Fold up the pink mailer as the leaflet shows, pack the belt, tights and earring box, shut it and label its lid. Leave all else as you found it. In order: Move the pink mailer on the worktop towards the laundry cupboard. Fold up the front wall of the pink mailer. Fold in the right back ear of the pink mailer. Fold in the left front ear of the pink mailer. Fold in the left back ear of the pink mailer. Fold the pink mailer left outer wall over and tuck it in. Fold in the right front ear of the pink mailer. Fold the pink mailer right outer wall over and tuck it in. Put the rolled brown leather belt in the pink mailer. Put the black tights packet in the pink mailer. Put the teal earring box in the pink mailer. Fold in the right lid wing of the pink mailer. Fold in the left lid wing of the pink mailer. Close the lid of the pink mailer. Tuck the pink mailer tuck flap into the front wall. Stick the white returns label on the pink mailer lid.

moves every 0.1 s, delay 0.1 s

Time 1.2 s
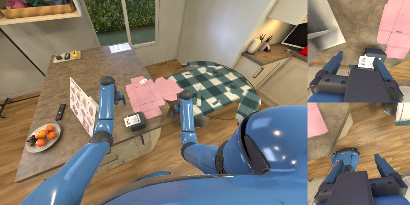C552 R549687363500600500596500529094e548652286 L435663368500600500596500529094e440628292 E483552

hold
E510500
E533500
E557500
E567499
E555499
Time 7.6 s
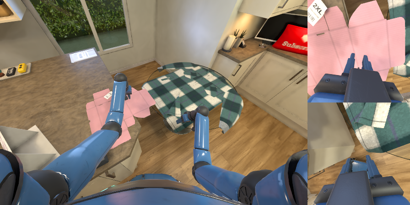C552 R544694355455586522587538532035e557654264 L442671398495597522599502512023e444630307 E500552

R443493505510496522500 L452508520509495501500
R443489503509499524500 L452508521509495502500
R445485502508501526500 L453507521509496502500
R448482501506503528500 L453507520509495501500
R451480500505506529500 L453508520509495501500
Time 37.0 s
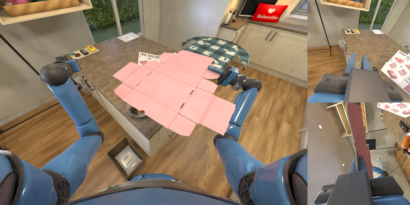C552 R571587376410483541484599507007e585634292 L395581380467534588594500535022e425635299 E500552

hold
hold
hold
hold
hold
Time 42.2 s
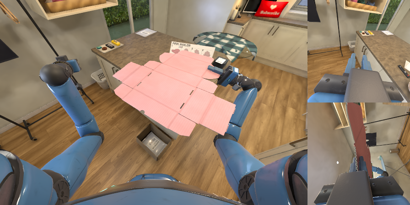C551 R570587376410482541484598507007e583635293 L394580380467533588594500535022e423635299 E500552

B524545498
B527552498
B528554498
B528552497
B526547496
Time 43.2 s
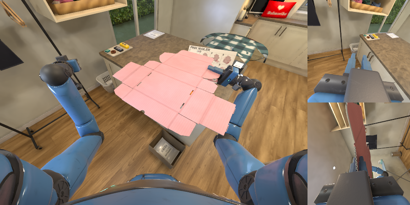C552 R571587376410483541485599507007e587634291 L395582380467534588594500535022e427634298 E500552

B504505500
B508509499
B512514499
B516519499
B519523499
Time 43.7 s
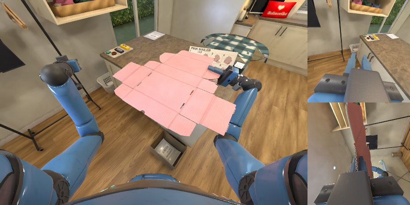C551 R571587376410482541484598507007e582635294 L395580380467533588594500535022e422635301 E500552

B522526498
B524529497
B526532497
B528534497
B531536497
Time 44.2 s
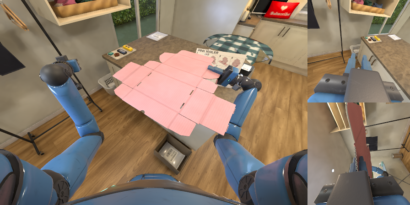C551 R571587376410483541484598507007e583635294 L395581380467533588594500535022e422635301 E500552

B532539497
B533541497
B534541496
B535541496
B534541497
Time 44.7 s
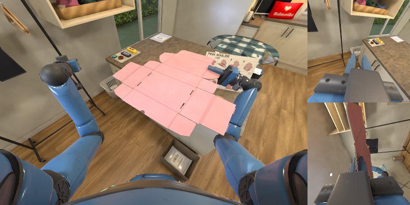C552 R571587376410483541484599507007e583634294 L395581380467534588594500535022e423635301 E500552

B534541497
B534540497
B533539497
B531538497
B529536497
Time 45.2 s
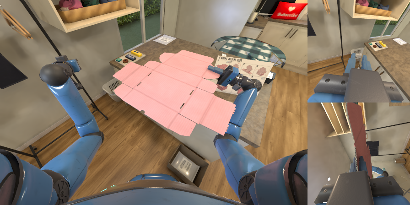C552 R571587376410483541484599507007e583634294 L395581380467534588594500535022e423635300 E500552

B527532497
B525530497
B522527498
B519523498
B517520498
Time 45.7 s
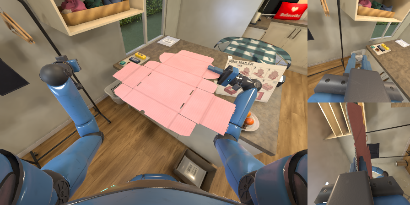C552 R571587376410483541484599507007e584634293 L395581380467534588594500535022e424635299 E500552

B514516499
B510512500
B506508499
hold
B502501500
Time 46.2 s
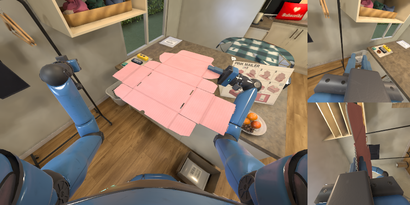C552 R571587376410483541484599507007e586634292 L395581380467534588594500535022e426635298 E500552

B505502500
B509504499
B513506499
B518508499
B521510498
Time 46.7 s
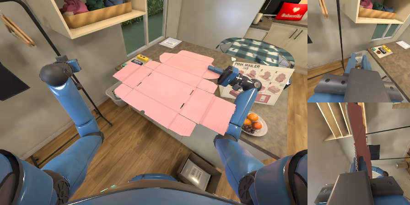C551 R571587376410483541484598507007e584635294 L395581380467533588594500535022e424635301 E500552

B524512498
B527513498
B529513498
B531514497
B532515497
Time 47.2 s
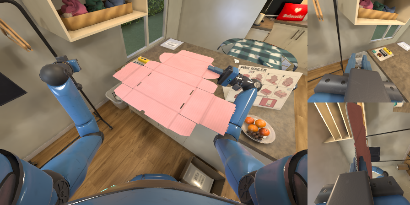C551 R571587376410483541484599507007e584635294 L395581380467534588594500535022e424635301 E500552

B533516497
B534516498
B534516498
B532515497
B531515497
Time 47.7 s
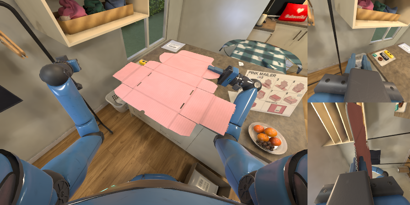C552 R571587376410483541484599507007e585634294 L395581380467534588594500535022e425635300 E500552

B530514498
B528513498
B524511498
B521510498
B518509498
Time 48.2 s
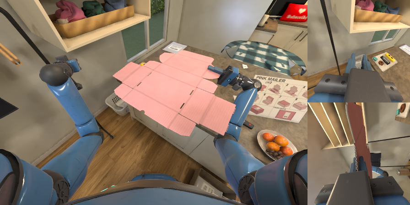C552 R571587376410483541484599507007e585634293 L395581380467534588594500535022e425635299 E500552

B515507499
B511505499
B506503500
hold
B503499500
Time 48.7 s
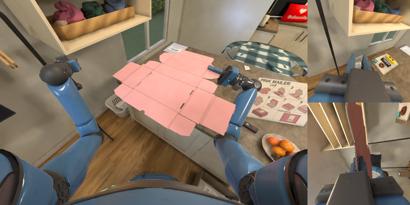C552 R571587376410483541484599507007e585634292 L395581380467534588594500535022e425634298 E500552

B506498499
B510497499
B513497500
B517496500
B521495499
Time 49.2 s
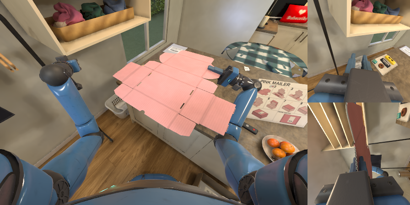C551 R571587376410483541484599507007e585635294 L395581380467534588594500535022e425635300 E500552

B524494499
B526494499
B528493499
B530492498
B532492498
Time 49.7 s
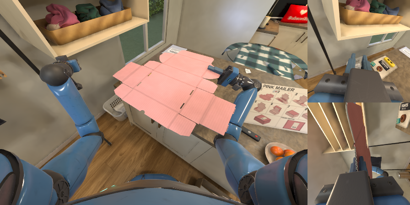C551 R571587376410483541484599507007e586635294 L395581380467534588594500535022e426635301 E500552

B534492499
B534491499
B534491499
B534492499
B533492499
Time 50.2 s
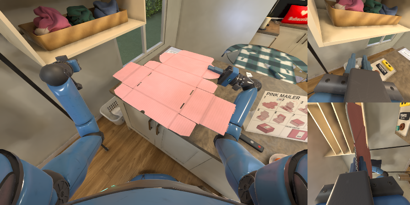C552 R571587376410483541484599507007e586634294 L395581380467534588594500535022e425635300 E500552

B532492498
B531492498
B529493499
B526493499
B523494499
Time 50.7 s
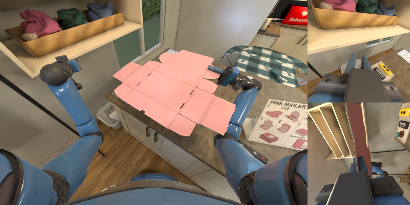C552 R571587376410483541484599507007e585634292 L395581380467534588594500535022e425635298 E500552

B521495499
B518496499
B514496500
B510497500
B506499500
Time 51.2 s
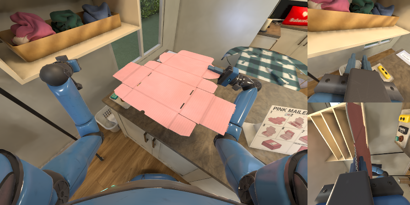C552 R571587376410483541484599507007e585634292 L395581380467534588594500535022e425635298 E500552

hold
hold
hold
hold
hold
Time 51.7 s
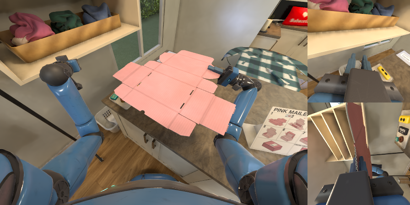C551 R571587376410483541484599507007e585635293 L395581380467534588594500535022e425635299 E500552

hold
R500521500
R500542498
R500549497499500500500
R500549498
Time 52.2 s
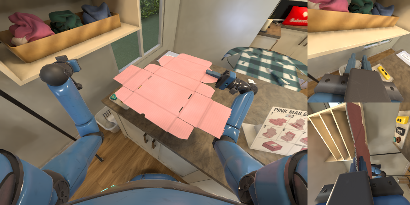C552 R571599375410483541484598507007e583638288 L395581380467534588594500535022e425635299 E500552

R500549499500499500500
R500549499500499500500
R500550499
R501550499499500499500
R500549498
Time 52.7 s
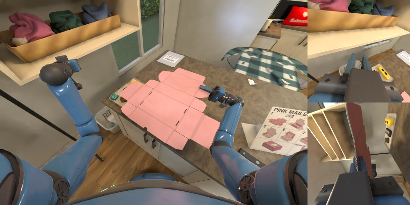C552 R571624375410484540485599507007e580641285 L395581380467534588594500535022e425635299 E500552

R500548498
R500549498499500500500
R500548499498499499500
R500542500498499497500
R500535500497500495500
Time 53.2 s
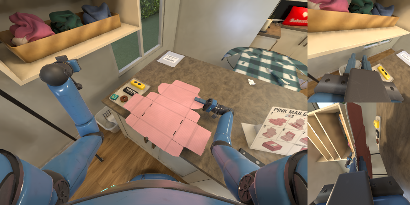C552 R571651374409485539487599506007e582640287 L395581380467534588594500535022e425635299 E500552

R500529500497501494500
R500525499497500493500
R500522499496500493500
R501520500496500493500
R500518500496500492500
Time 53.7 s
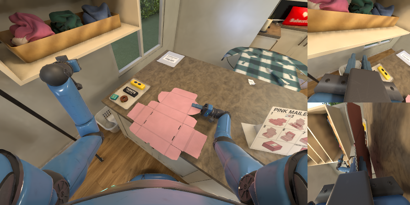C552 R571669374408500540500600500007e585636290 L395581380467534588594500535022e425635299 E500552

R500516500496500492500
R500513500496500493500
R500510500497500493526
hold
hold
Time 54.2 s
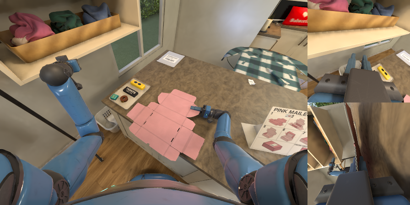C552 R571676374409515539514599494007e584637289 L395581380467534588594500535022e425635299 E500552

R500500500
hold
hold
R500499500500500499500
hold
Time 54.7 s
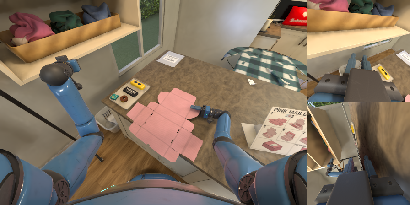C552 R571677374409515539514599494033e584637289 L395581380467534588594500535022e425635299 E500552

R500500499500500499512
R498503500497500493500
R497505501494500486510
R498505500493500484500
R501504499493500484507
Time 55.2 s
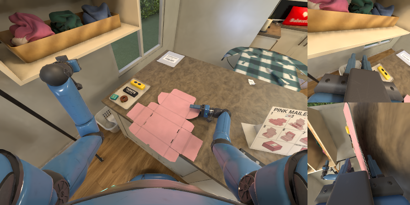C552 R570678374412530538528595488055e580640286 L395581380467534588594500535022e425635299 E500552

R504504498493500483500
R508503497493500484500
R515502493496500490500
R522501490
R525500489
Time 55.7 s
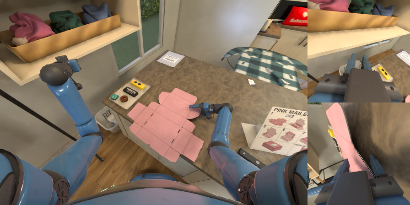C552 R576680372423555533550584479062e580642284 L395581380467534588594500535022e425635299 E500552

R526499489
R526500489
R525499489
R524496490
R522495490
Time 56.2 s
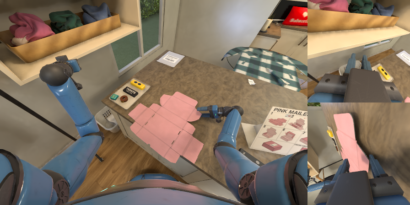C552 R589680366423554533550584479062e586639284 L395581380467534588594500535022e425635299 E500552

R514496494
hold
hold
hold
hold
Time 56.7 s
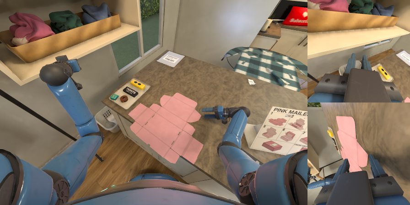C552 R594678364423554533550584479062e588639284 L395581380467534588594500535022e425635299 E500552

R491485497 L507518511494502499478
R483472495499500498460 L514537522489505497500
R476482504497497489460 L517544525487506496500
R472498515495493480460 L518545522486505497500
R471503520495492475500 L520546520486506497500
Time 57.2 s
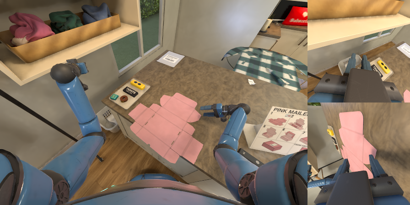C551 R586672365429564529560577478059e581641285 L401596389474549584596501529006e429635299 E500552

R473501521496493473460 L520546518486506497500
R475499520498494473463 L521546515486506497500
R477498519501494473500 L523545511487506497500
R478499519503494473500 L524545508487506498500
R478499520505495474500 L524546506486506498500
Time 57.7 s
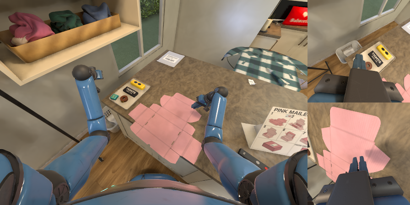C552 R572672376467592519592536485000e567640292 L413622397486570570598502517000e434636299 E500552

R477499520507495474500 L525547503486506498500
R477499518507495476500 L525546501487506498500
R486498511505497485500 L525546498487506498500
L526545495486506498500
R500500500 L526544492486506499500
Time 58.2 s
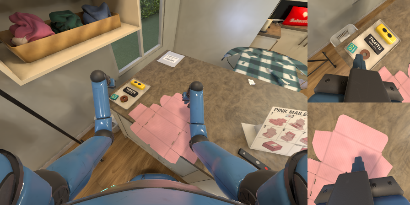C552 R563672385502596527600500494000e557641293 L427648398496586550600502505000e439637299 E500552

L527544490487506499500
L526544488487506499500
L523541487487505499500
L514524491492503499500
hold
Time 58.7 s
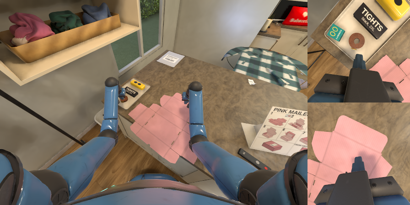C552 R562672385501596528600500494000e556641293 L440671392501596528600500495000e443637299 E500552

L500499499
R501499499
hold
hold
B499502497
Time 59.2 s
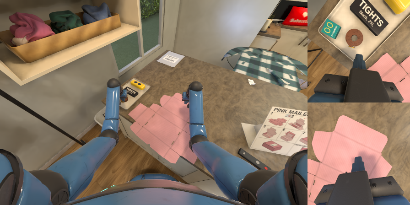C552 R563672385501596528600500494000e557641293 L440672392502596528600500494000e443637299 E500552

B497508489
B495517478
B493525466
B491533456
B490540447
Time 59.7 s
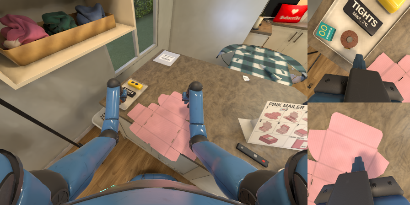C552 R562672385501596527600501494000e555641291 L440672392501596528600500494000e441637299 E500552

B489545440
B488549434
B487551431
B487552430
B488550431
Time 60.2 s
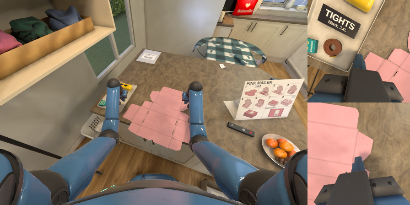C552 R562672385501596527600500494000e556641293 L440672392502596528600500494000e443637299 E500552

B488548434
B489544440
B490539447
B492532456
B493524467
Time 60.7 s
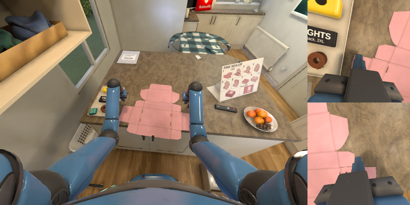C551 R563672385501596528600500494000e557641292 L440672392502596528600500494000e443637300 E500552

B495516478
B498507490
hold
hold
hold
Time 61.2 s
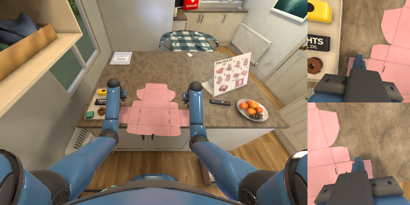C551 R563672385501596528600500494000e557641293 L440672392502596528600500494000e443637299 E500552

hold
hold
hold
hold
hold
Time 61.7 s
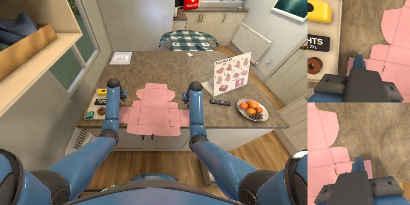C552 R563672385501596528600500494000e557641293 L440672392502596528600500494000e443637299 E500552

R502513502498500500500 L502512502498500500500
R503525504496500500500 L503525503496500500500
R503530505495500500500 L503530504495500501500
R502528505496500500500 L502529504496500501500
R501523502 L502523502498500500500
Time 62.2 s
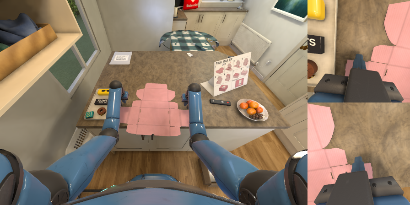C552 R564682386501598522600500494000e557639296 L441682393501598522600500494000e443635302 E500552

R501516499 L501516499
R500510496 L500510496
R499506494 L499506493
R498504487500498500500 L498503481500498500500
R497504480499497500500 L497503468499497500500
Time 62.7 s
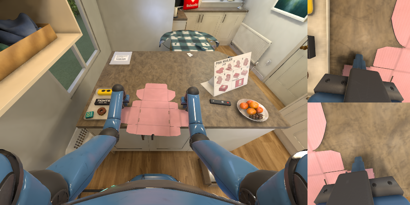C552 R564689386501598522600500495000e557641293 L441689392501598522600500495000e443638298 E500552

R497504476498496500500 L496503461498496500500
R496504476498496500500 L496503463499496500500
R498504481 L498503472
R499504486 L499503483
R500504492 L499503492
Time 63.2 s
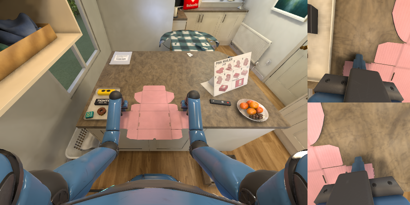C551 R563688378500598522600500500000e556645286 L440689377500597522600500500000e444646285 E500552

R500502496 L500501497
R500493498 L500493499
R499484498499499500540 L503483500498500500540
R494483491503493498540 L522482497498500500540
R489490480505487496540 L542490491498500500540
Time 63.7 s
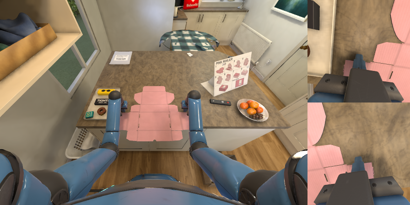C552 R562684376500598522600500502000e556646284 L441684376500598520600500500000e445645286 E500552

R487494474506484495540 L552494487498500500540
R488494474507484495540 L552494487497500500540
R487495474507484495540 L552495488497500500540
R486495474506484495530 L552495489497500500540
R486495475506484495500 L552495488497500500536
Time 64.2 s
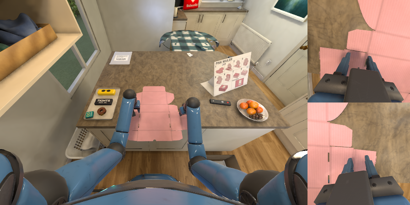C552 R555681362501594534595488530052e553653265 L469681370499599516600501500065e455645286 E500552

R486495475506484495500 L550497488497500499500
R486495474506484495500 L544507490497500499500
R486495474506484495500 L535517492497500499500
R486495474507485495500 L520513495
R485495475507484495500
